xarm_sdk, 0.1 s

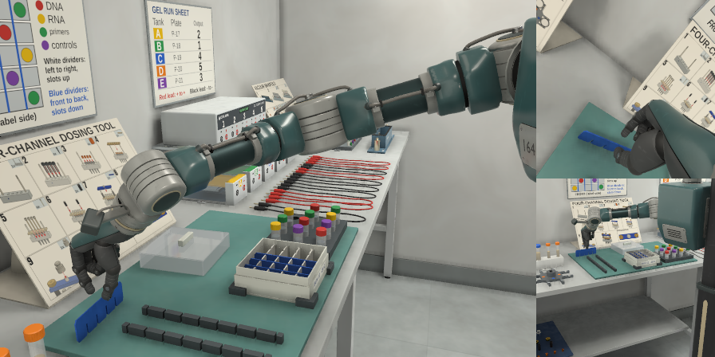R 737 -34 66, 6 -3 -100, 94 -35 7, 8, tips 15 30 124, 15 63 125, 6 44 74, -10 41 66, -21 39 60. Camera 420 603 439, 6 -96 -28, -100 -6 -2
arm.set_servo_cartesian([736.9, -34.5, 66.2, 175.9, 0.3, 69.6])
arm.set_gripper_position(74)
arm.move_thumb(15.3, 30.1, 124.1)
arm.move_index(15.3, 63.4, 125.2)
arm.move_middle(6.5, 43.5, 74.3)
arm.move_ring(-10.0, 40.6, 66.2)
arm.move_little(-21.4, 39.1, 59.7)

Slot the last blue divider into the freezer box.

arm.set_servo_cartesian([737.6, -34.4, 53.4, 176.0, 0.3, 69.6])
arm.set_gripper_position(31)
arm.move_thumb(15.3, 34.1, 124.1)
arm.move_index(16.3, 59.4, 125.2)
arm.move_middle(6.4, 43.6, 73.8)
arm.move_ring(-10.1, 40.6, 65.4)
arm.move_little(-20.7, 39.2, 59.1)
